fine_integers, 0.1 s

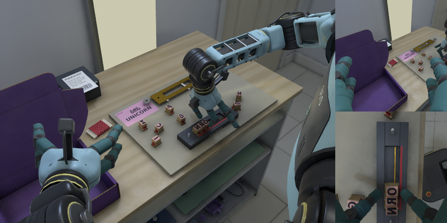R 358 -251 69, -11 -26 -96, -93 37 1, 112, tips 19 -89 118, 19 89 118, -19 22 131, -19 -23 131. L 466 165 319, 54 -77 -34, -83 -54 -12, 112, tips 19 66 131, 19 -66 131, -19 -66 131, -19 66 131. Base. Camera 172 415 720, 32 -65 -68, -89 -45 1
35783,-25054,6897,16202,-23909,2269,11170,1858,-8910,11784,1857,8885,11800,-1857,2247,13129,-1857,-2254,13107,46581,16500,31898,19292,-11627,14480,11170,1857,6612,13103,1857,-6614,13101,-1857,-6614,13101,-1857,6615,13100,0,0,0

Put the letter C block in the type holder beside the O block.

37991,-24158,7758,19040,-21811,2819,11170,1858,-8847,11766,1857,8832,11802,-1857,2242,13152,-1857,-2237,13143,46579,16499,31900,19295,-11632,14482,11170,1857,6612,13103,1857,-6616,13100,-1857,-6616,13100,-1857,6616,13100,-21,-15,-1
